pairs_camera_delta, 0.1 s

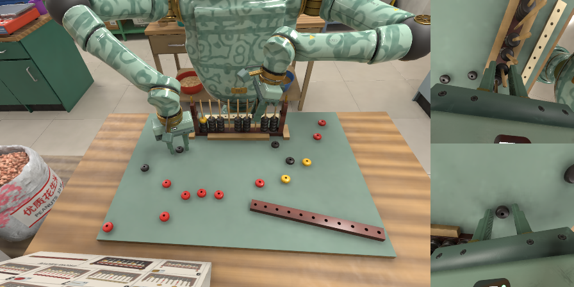R -114 14 733, 7 68 73, -96 24 -14, 36. L 125 -90 711, -18 69 70, -9 -72 69, 24. Base. Camera 563, -8 -68 -73

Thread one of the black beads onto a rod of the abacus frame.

R: position x=+0 y=+1 z=+2 rotation rx=-0.5 ry=+0.1 rz=-0.1 grip=-36 | L: position x=+0 y=+3 z=+3 rotation rx=+0.1 ry=+0.0 rz=+0.0 grip=+12 | base forward=+0 left=+0 turn_left=+0.0
